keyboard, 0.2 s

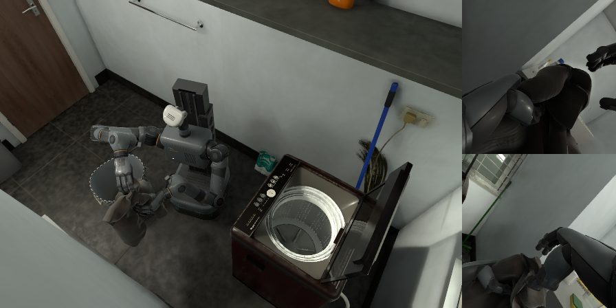R -481 1185 632, 11 86 -49, 20 -50 -84, 59, tips 17 9 124, 27 85 125, 6 84 125, -16 85 121. L -483 1312 606, -100 1 3, 3 0 100, 2, tips 19 -44 119, 25 -64 125, 6 -62 125, -14 -59 122. Base. Camera 2237, -1 83 56, 100 1 0

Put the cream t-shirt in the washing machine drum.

R> a21 r1 w15 i1 e3 z7 thumb 0 -1 0 index -1 0 0 middle 0 1 0 ring 1 1 0 L> x2
